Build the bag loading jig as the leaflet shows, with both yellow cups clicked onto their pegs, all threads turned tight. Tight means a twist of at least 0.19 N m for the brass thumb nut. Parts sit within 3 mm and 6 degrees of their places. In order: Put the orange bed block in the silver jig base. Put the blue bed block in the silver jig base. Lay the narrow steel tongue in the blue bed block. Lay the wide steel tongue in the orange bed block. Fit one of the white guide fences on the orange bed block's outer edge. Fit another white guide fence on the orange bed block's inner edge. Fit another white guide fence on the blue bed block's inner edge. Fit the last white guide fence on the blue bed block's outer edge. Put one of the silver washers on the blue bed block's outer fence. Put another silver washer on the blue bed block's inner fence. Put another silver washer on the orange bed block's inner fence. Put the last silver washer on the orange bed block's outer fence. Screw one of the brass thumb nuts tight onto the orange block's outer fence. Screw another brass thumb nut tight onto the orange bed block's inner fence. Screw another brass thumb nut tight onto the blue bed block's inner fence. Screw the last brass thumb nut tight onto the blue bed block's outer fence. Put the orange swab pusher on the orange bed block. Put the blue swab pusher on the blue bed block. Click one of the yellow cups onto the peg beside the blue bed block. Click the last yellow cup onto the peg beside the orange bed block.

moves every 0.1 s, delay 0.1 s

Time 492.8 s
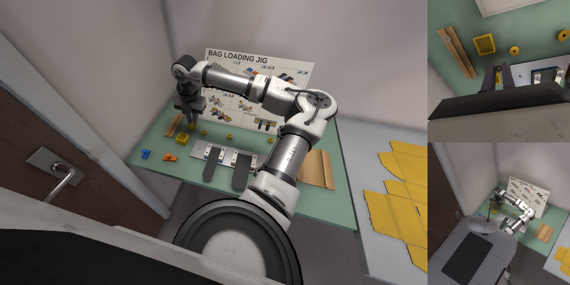C553 R479621362499600499596501472015e556565320

R549500464499501500500
R549501464
R549501464e538506450
R548501465
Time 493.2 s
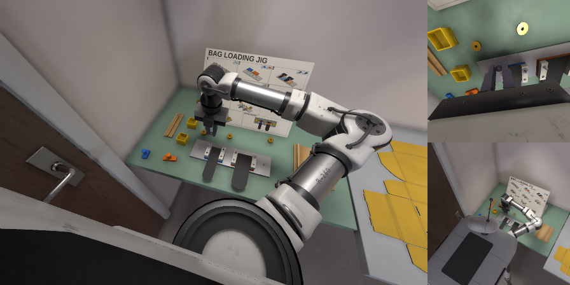C553 R499621347498600499596501471015e574566303

R547501466500501499500
R541503471
R532505477
R519506486
